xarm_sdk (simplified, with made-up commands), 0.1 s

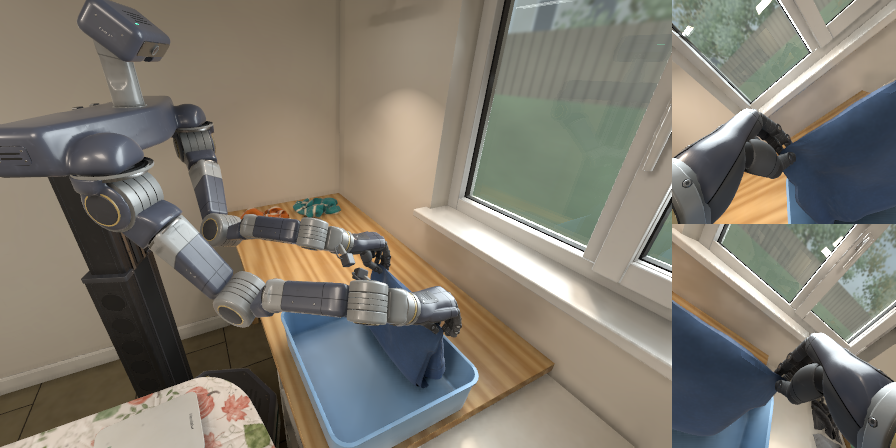R 697 -319 1047, 40 14 -91, 85 31 42, 1, tips 11 33 124, 21 48 125, 1 50 127, -13 47 122, -28 49 110. L 621 -105 1047, 40 14 -91, -85 -31 -42, 1, tips 18 -37 124, 23 -54 126, 4 -51 126, -13 -47 121, -27 -49 109. Base. Camera 438 -789 1542, 7 88 -46, 100 -8 0
right.set_servo_cartesian([697.3, -319.0, 1047.1, 155.1, 0.3, 109.8])
right.set_gripper_position(8)
right.move_thumb(10.9, 33.3, 124.4)
right.move_index(21.4, 48.3, 125.0)
right.move_middle(1.3, 50.2, 127.4)
right.move_ring(-12.7, 46.9, 121.7)
right.move_little(-28.0, 49.2, 109.7)
left.set_servo_cartesian([620.7, -105.3, 1046.9, -154.9, 0.0, -70.2])
left.set_gripper_position(5)
left.move_thumb(18.3, -37.0, 124.0)
left.move_index(23.2, -54.3, 125.7)
left.move_middle(4.0, -51.0, 126.3)
left.move_ring(-12.9, -47.1, 121.2)
left.move_little(-27.2, -49.1, 108.7)
base.move(0.0, 0.0, 0.0)

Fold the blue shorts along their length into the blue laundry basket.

right.set_servo_cartesian([697.3, -319.0, 1047.4, 155.0, 0.3, 109.8])
right.set_gripper_position(0)
right.move_thumb(17.9, 65.3, 111.2)
right.move_index(19.0, 31.0, 116.1)
right.move_middle(4.8, 37.9, 120.7)
right.move_ring(-12.6, 46.4, 121.7)
right.move_little(-27.7, 50.1, 109.6)
left.set_servo_cartesian([620.5, -105.1, 1047.3, -154.8, 0.0, -70.2])
left.set_gripper_position(4)
left.move_thumb(18.5, -65.7, 111.0)
left.move_index(20.2, -37.9, 118.2)
left.move_middle(4.9, -40.4, 120.5)
left.move_ring(-12.8, -47.7, 121.1)
left.move_little(-27.1, -49.1, 108.7)
base.move(-0.1, -0.1, 0.0)
